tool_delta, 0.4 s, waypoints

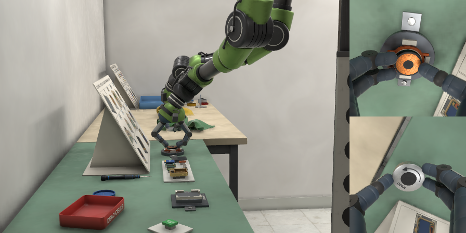R -15 296 1714, 1 100 -1, 64 -2 -77, 39, tips 0 -28 145, 12 27 146, -12 28 147. L -14 333 1513, 0 100 0, -100 0 -6, 26, tips 0 22 129, 12 -21 131, -12 -21 131. Base. Camera 356, 0 15 99, 100 2 0

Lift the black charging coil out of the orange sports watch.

R500500500500500500485t500508498i500495499m500493499 L500500500500500500495t500497499i500503499m500503499 B500500500
